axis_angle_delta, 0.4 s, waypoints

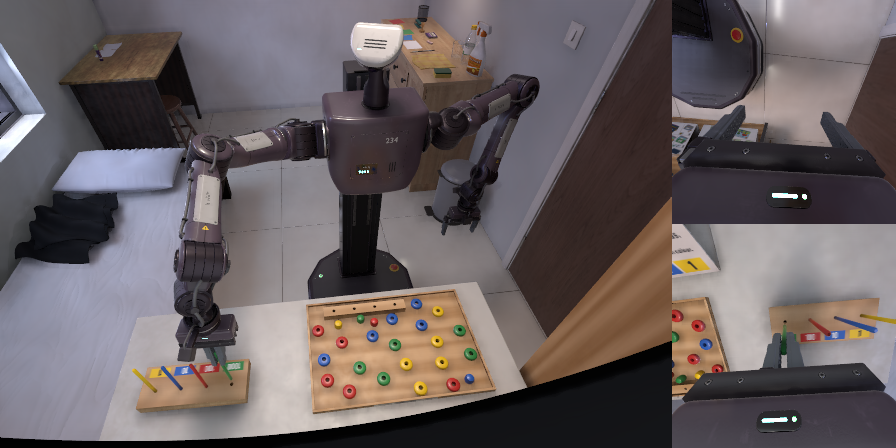R 607 -451 926, 17 0 -98, -4 -100 -1, 7. L 53 380 644, 0 0 -100, 0 100 0, 110. Base. Camera 976 -221 1697, -70 8 -71, 12 99 -1

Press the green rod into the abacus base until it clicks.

right position: 0.8 -0.1 -1.8; rotation: -0.95 0.30 0.08 0.1; gripper: 0.0
left position: 0.0 0.0 0.0; rotation: -0.94 0.34 -0.05 0.1
base: 0.0 0.0 0.0
